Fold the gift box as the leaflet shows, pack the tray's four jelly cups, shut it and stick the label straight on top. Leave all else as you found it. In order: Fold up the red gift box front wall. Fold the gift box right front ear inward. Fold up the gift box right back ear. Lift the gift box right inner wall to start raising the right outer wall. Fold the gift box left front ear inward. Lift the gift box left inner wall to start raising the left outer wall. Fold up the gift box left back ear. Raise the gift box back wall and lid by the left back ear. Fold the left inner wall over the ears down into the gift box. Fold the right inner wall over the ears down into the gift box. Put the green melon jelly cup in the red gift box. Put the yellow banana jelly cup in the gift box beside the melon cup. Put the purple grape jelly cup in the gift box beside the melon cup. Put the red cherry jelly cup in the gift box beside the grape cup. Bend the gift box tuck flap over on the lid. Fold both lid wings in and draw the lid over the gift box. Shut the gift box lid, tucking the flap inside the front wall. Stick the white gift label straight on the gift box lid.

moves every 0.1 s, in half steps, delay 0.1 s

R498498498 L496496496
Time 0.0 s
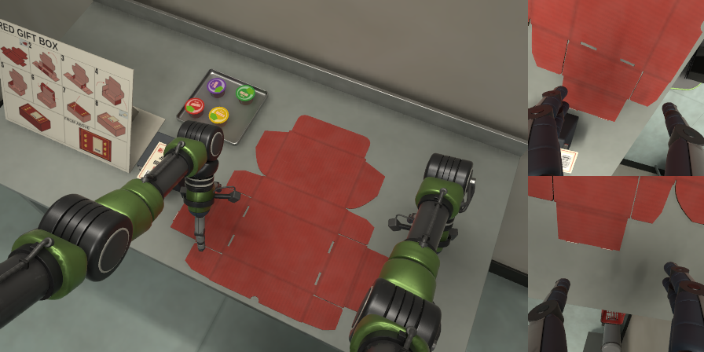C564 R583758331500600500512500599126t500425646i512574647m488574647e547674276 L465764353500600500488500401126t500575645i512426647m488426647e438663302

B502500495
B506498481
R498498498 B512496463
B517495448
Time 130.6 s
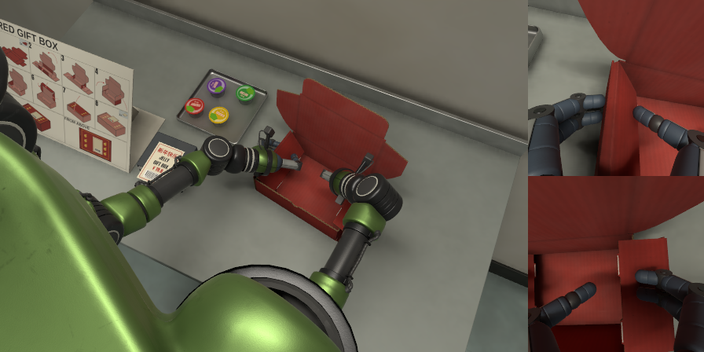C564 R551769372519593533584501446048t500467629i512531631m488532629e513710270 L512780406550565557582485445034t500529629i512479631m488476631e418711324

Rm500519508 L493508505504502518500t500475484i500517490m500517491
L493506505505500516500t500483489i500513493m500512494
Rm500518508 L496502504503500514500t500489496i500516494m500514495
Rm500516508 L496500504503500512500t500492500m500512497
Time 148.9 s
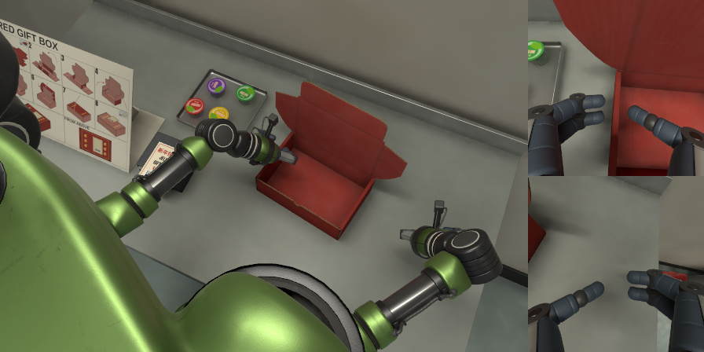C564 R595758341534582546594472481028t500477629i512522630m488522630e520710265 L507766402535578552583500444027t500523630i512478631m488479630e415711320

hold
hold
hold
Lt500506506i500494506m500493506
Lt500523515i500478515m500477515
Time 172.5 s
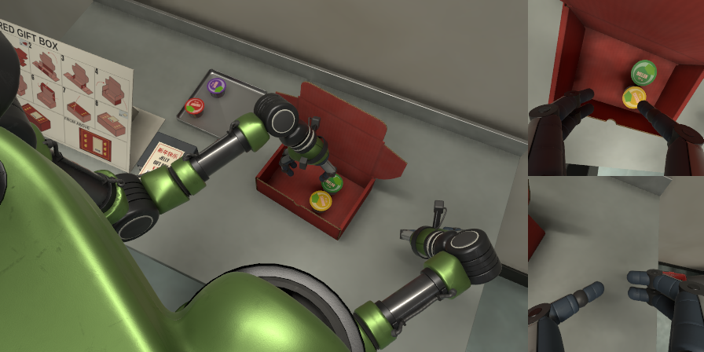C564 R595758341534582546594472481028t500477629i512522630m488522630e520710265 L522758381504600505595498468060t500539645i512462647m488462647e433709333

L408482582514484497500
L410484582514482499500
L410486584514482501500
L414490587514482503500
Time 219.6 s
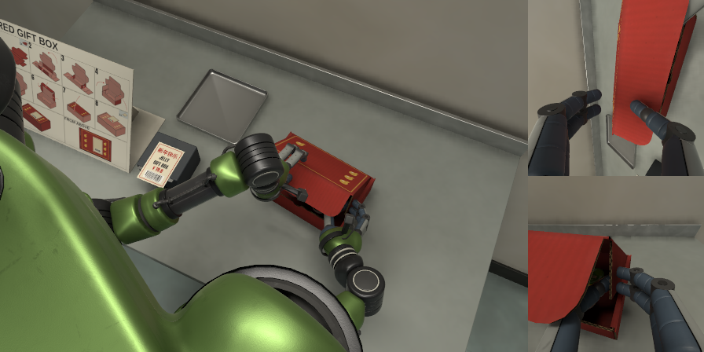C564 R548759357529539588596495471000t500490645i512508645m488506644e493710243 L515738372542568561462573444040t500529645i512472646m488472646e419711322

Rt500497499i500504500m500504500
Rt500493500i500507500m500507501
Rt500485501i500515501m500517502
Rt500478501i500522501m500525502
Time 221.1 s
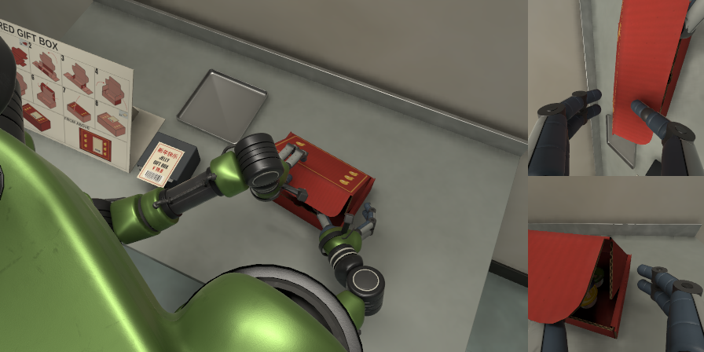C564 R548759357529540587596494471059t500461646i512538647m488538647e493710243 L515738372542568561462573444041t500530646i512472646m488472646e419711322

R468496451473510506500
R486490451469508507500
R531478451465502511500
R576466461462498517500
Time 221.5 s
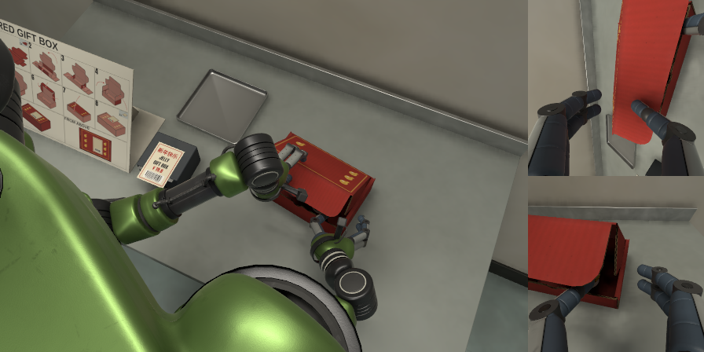C564 R544759348531555577594493468059t500461646i512538647m488538647e488708237 L514738372542568561462574444041t500530646i512472646m488472646e419711322

R604460483460498523500
R607460516462500523500
R594464555468502521500
R569472586476504520500
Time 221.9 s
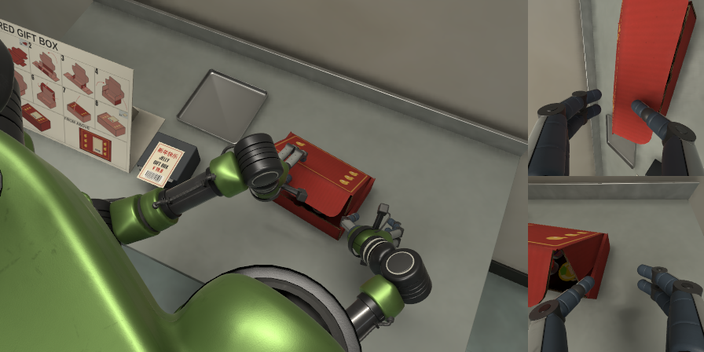C564 R561752347522575562595498470059t500461646i512538647m488538647e497711249 L514738372542568561462573444041t500530646i512472646m488472646e419711322

R543482608482506516500
R518490616487506513500 Lt500499500
R497500620487506511500
R481510619485506511500
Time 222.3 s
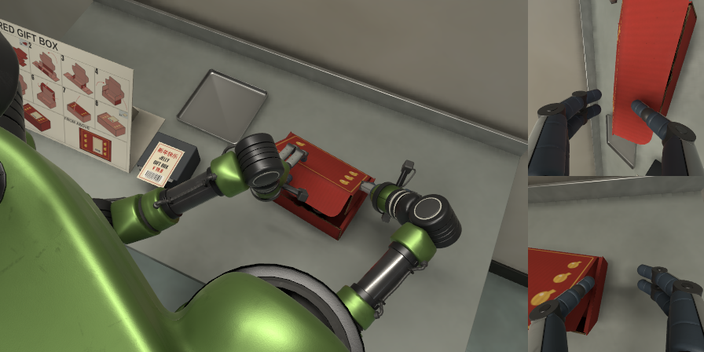C564 R569750366515584553594504466059t500461646i512538647m488538647e516710266 L515738372541568561462573444041t500530646i512472646m488472646e419711322

R470520616481506508500
R456530611477508508500
R445540601471508507500
R432548588465508507500 Lt500501500
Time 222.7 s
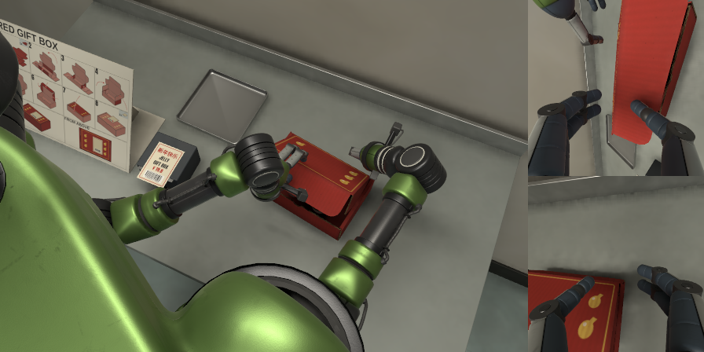C564 R563755386512591540592505462059t500461646i512538647m488538647e524705283 L515738372542568561462573444040t500529646i512472646m488472646e419711322

R423554575459506504500
R429554556462506503500
R451546528476504502500
R476536504
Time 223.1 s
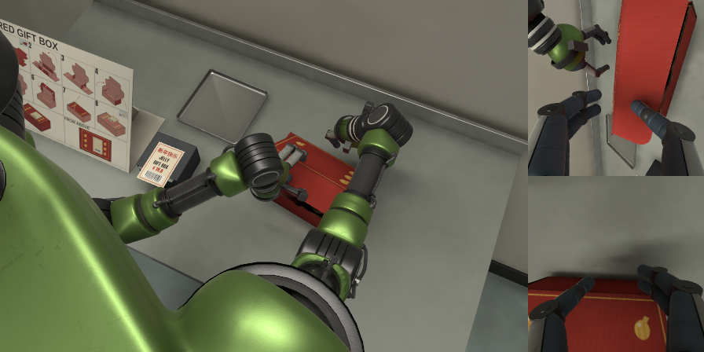C564 R551765399511598517590498457059t500461646i512538647m488538647e526695302 L514738372542568561462573444040t500529645i512472646m488472646e419711322

R491530491
R497524492500500500500
hold
hold
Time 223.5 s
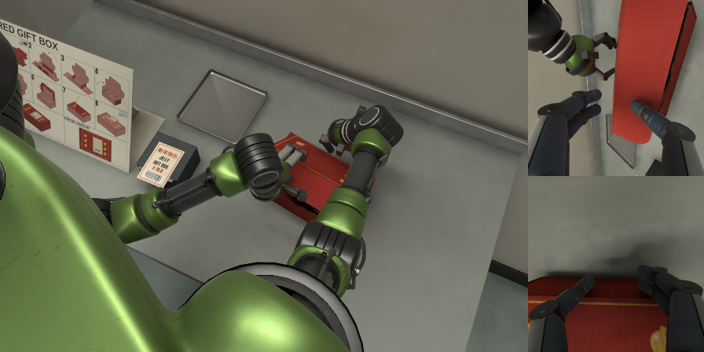C564 R549771399510598515590497457059t500461646i512538647m488538647e526693306 L514738372542568561462573444040t500529645i512472646m488472646e419711322

R498500498
Lt500501500
hold
L500504500
R498498498500498500500 L502512500502498500500
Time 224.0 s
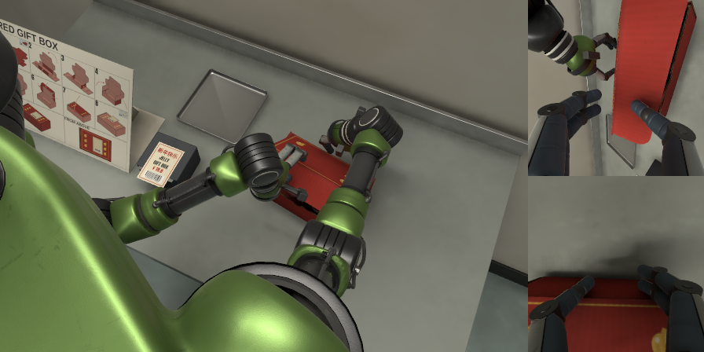C564 R549771399510598515590497457059t500461646i512538647m488538647e526693306 L514738372542568561462573444040t500529645i512472646m488472646e419711322

R496498496500496500500 L504520502502496500500
L505524507
R496498496500496500500 L509526511
L511526515498500500500t500502501
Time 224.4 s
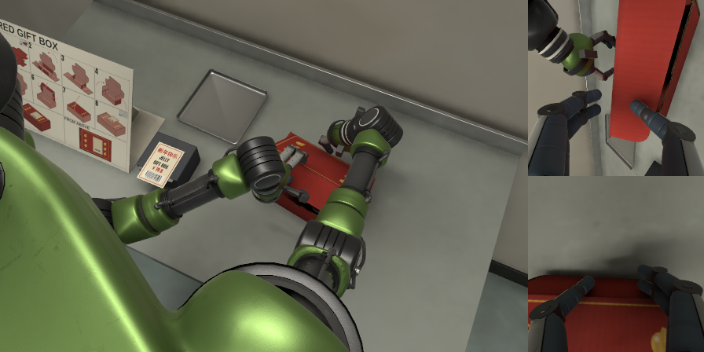C564 R549771398510598515591497458059t500461646i512538647m488538647e526693306 L515741373540567562463574444039t500529645i512472646m488472646e419711322

L514526521494500501500t500503501
R498500498 L518524528490500505500
L518520528487500507500
L512512519491500505500
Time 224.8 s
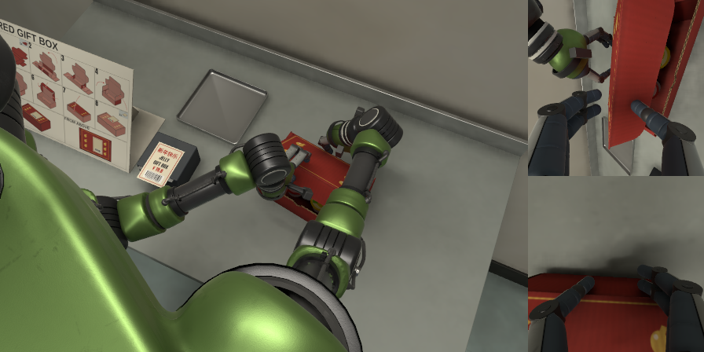C564 R548771398510598515591497459059t500461646i512538647m488538647e526693306 L517745376539570559462571441041t500530645i512472646m488472646e423711324

hold
hold
L502500502500500500500t500500501
hold
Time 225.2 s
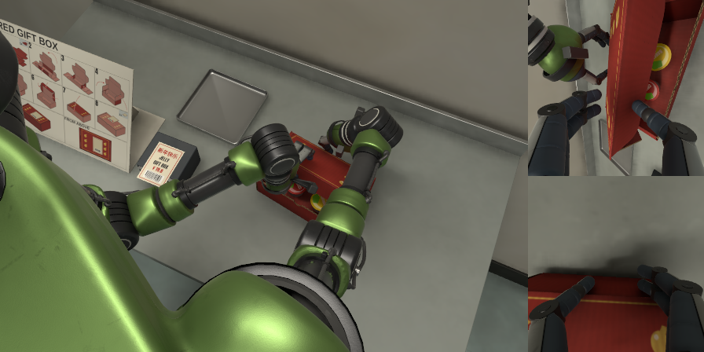C564 R548771398510598515591497459059t500461646i512538647m488538647e526693306 L519747378537574556460568438042t500531645i512472646m488472646e426711325

Lt500499500
L500508500t500499500
L494528495498500502500
L493544491494500503500t500499500
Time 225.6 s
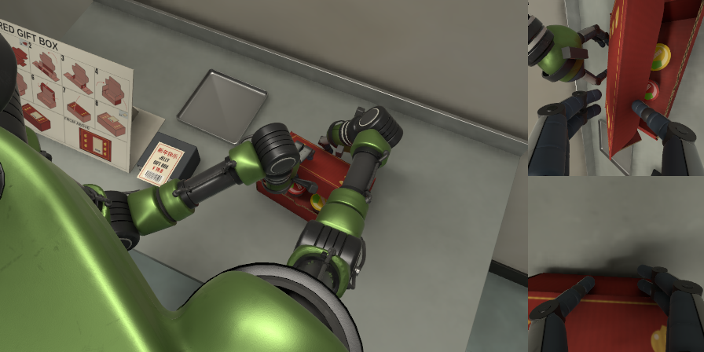C564 R548771398510598515591497459059t500461646i512538647m488538647e526693306 L519747378537574556459567438041t500531646i512472646m488472646e427711326

L493550491489500507500
Rt500499499 L495544491487500507500t500499500
L495534493487500509500
L495528493485500509500t500498500
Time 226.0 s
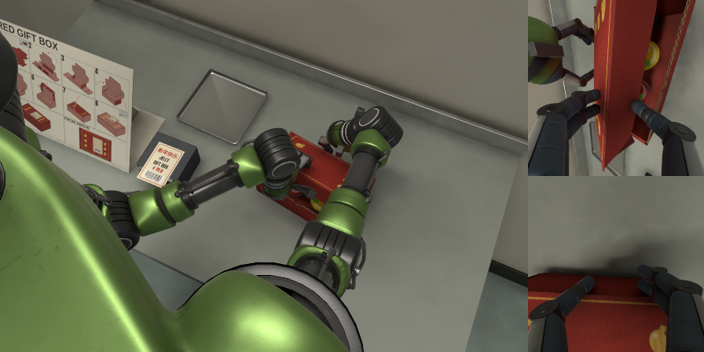C564 R548771398510598515591497459059t500461645i512538647m488538647e526693306 L518755376534579551457562434042t500530646i512471646m488471646e427711326

L495526493483500513500t500496499i500502500
L495524493481500512500t500492498i500505499m500504499
Rt500499501 Lm500504500
Li500504500
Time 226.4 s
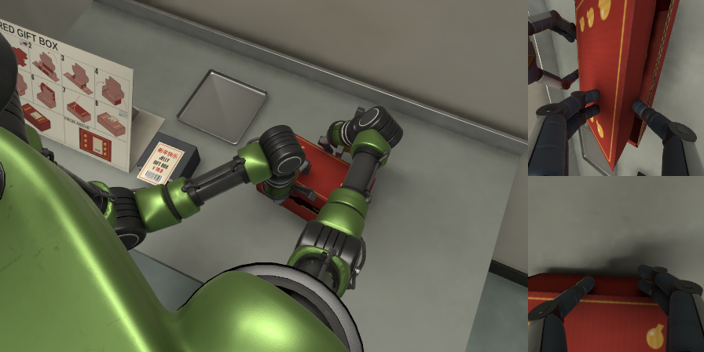C564 R548771398510598515591497459059t500461645i512538647m488538647e526693306 L517760375529585544453552429043t500531646i512471646m488471646e430710328

Lt500494499
Rt500499500
hold
L498502498t500497499i500502500m500502500
L495500493498500502500t500499500i500501500m500501500
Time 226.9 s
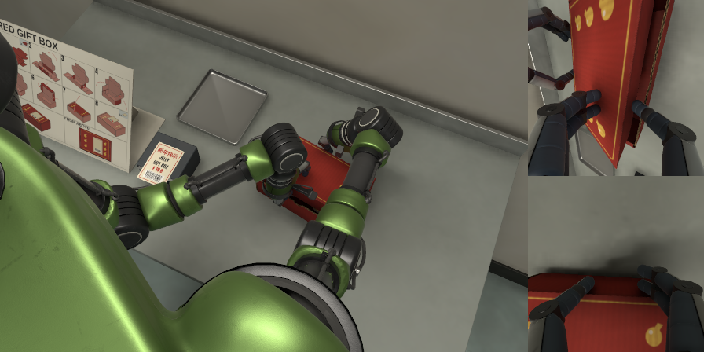C564 R548771398510598515591497459059t500461645i512538647m488538647e526693306 L516761375528587542453550428041t500530645i512472646m488472646e431710328

L491498487t500501500i500499500m500499500
L487498483496500502500t500502500i500498500m500498500
L487498483t500503500i500497500m500497500
L489504485498500502500t500505500i500495500m500495500
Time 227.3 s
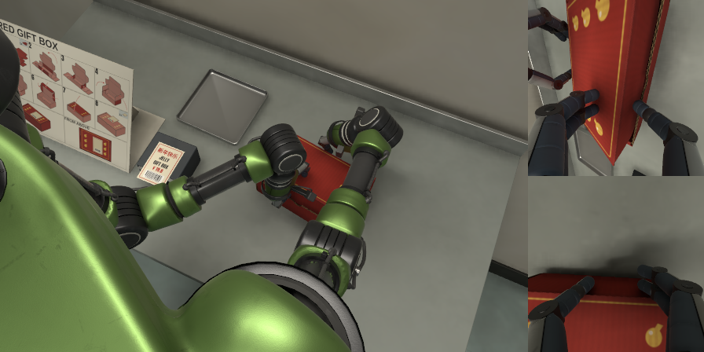C564 R548771398510598515591497459060t500461645i512538647m488538647e526694306 L515761373527587541452549427047t500533645i512468647m488468646e430710328

L493510489t500512500i500487500m500487500
Rt500501500 L495520490502500500500i500487500m500487500
L495528491502500498500i500489499m500489499
L493534491502500498500i500493499m500493499
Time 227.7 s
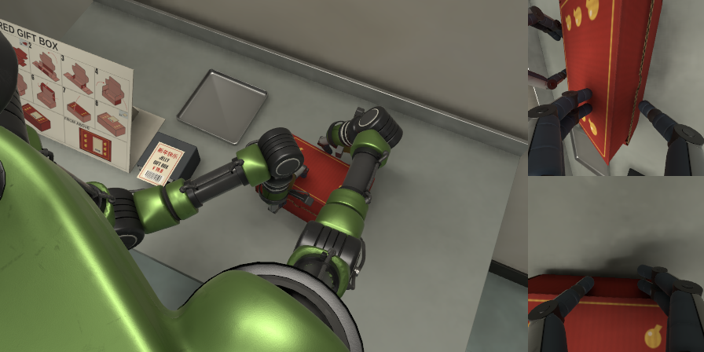C564 R548771398510598515591497459060t500460645i512538647m488538647e526694306 L514762371527588540452548427068t500542646i512457647m488457647e428710327

L493536491500500500500i500497500m500497500
L495534493496500504500i500501500
L496532496493500505500m500502501
L498530498491500505500i500504501m500503501
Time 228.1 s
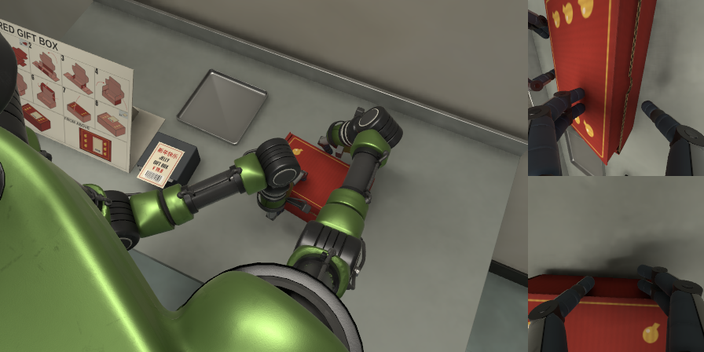C564 R548771398510598515591497459059t500461645i512538647m488538647e526694306 L513768369527587541452549427078t500545645i512450646m488450646e427711326

L498526498i500504501m500504501
L498516498i500505501m500505501
Li500505500
Li500506500m500506500
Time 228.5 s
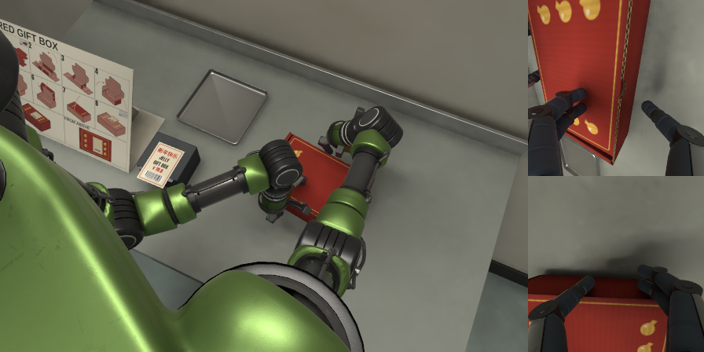C564 R548771398510598515591497459059t500461645i512538647m488538647e526693306 L513772369525589538451545425076t500545645i512452646m488451646e428710327

Li500507500m500507500
Li500508500m500508500
Li500509500m500509500
Lm500509500
R505484494502502500500t500507500i500495500m500495500 L492492499498498500500t500493500i500509500
R515454485502506500500t500510500 L480460504499494494500t500488500i500513500m500513500
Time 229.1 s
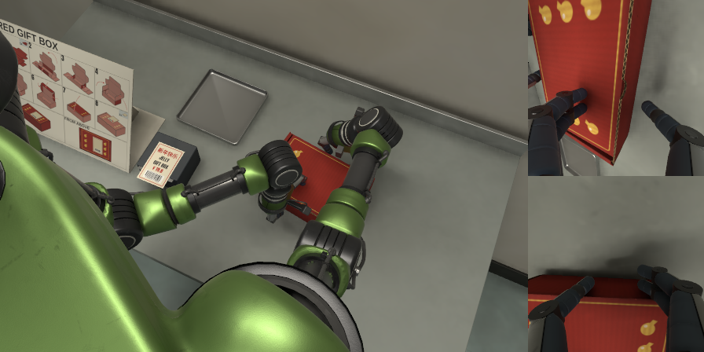C564 R548771398510598515591497459059t500461645i512538647m488538647e526693306 L513772369526589538452546426075t500545645i512453646m488452646e428711327

R537432471504512498500t500505500i500495500m500495500 L463428511501488484500t500488500i500513500m500513500
R565440448508518499500t500505500i500495500m500495500 L450406518506482472500t500488500i500512500m500512500
R587460429510524497500i500495500m500495500 L441406527507476468500t500488500i500512500m500512500
R599474421512528497500t500504499i500497499m500497499 L438412539509474467500t500493500i500511500m500512500
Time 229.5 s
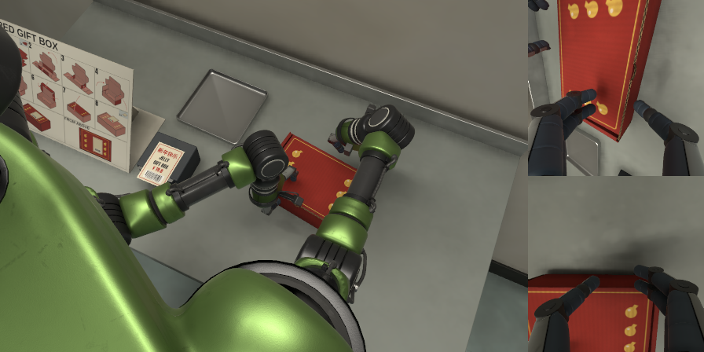C564 R555762394511598517589498454046t500469645i512532647m488532647e526698299 L508762371531586541461551423048t500532646i512467646m488466646e420711323

R591480430510526497500t500501500i500498500m500498500 L437420553509474467500t500495500i500504500m500505500
R558488457506518499500m500498500 L436430561511474467500t500497500i500504500m500505500
R524494482i500499500m500499500 L441444555511476471500i500501500m500501500
L461466535t500493498i500505499m500505499
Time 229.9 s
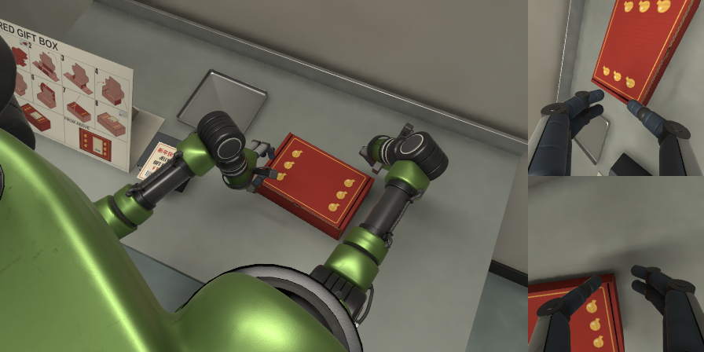C564 R570758382515597521580500441040t500471645i512529647m488529647e527702288 L497747380540576551485560422031t500524646i512476646m488476646e409711316

L481486514505494492500t500499500i500499500m500500501
Lt500494498i500504499m500505499
Lt500503501i500501501m500501501
hold
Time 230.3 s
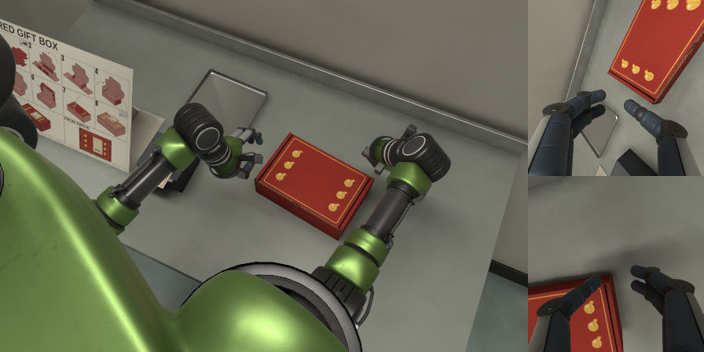C564 R571758381516597521580500440040t500471645i512528646m488528646e527702288 L492743385543571556495563423024t500519645i512478646m488479647e405710312

Lm500499500
hold
B502493500
B506480501
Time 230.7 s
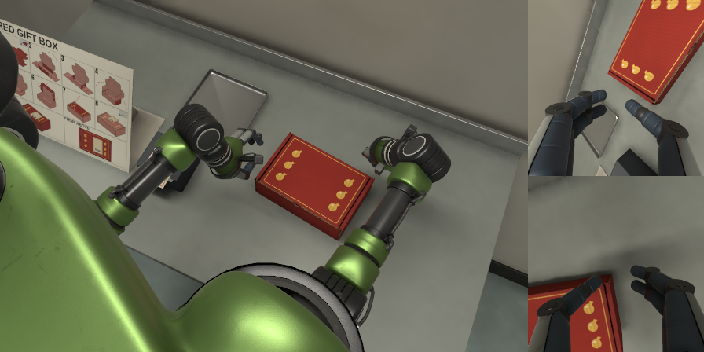C564 R571758381516597521580500440040t500471645i512528646m488528646e527702288 L492743385543571556495564423026t500522646i512479647m488479646e405710312

B511465502
B514455502
B515452502
B513456502
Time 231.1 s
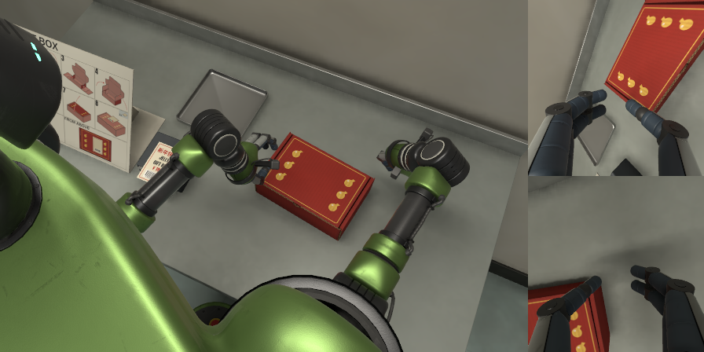C564 R583758378516597521580500440040t500471645i512528646m488528646e540702284 L504743381543571556495564423026t500522646i512479647m488479646e418711308

B510468501
B505485500
hold
hold
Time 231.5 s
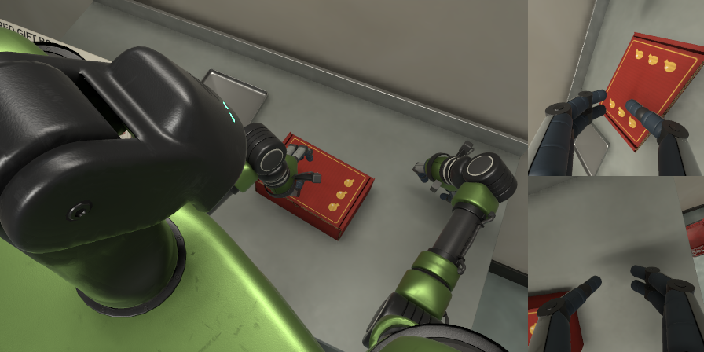C564 R599759372515597521580501440040t500471645i512528646m488528646e554703279 L521743375542571556495564423026t500522646i512479647m488479646e432710302

hold
hold
hold
hold
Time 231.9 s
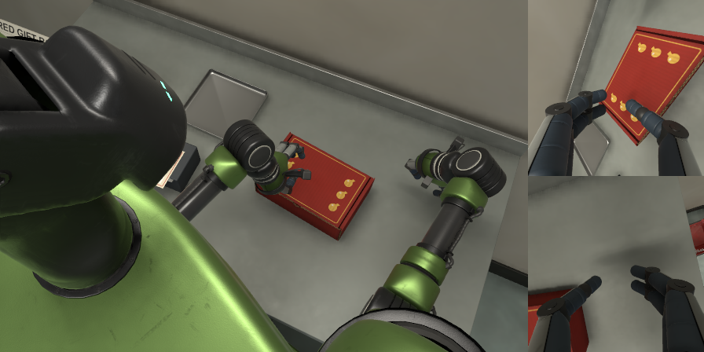C564 R595758373516597521580499440040t500471645i512528646m488528646e553702279 L516743376543571556496564423026t500522646i512479647m488479646e431710302

hold
hold
hold
hold
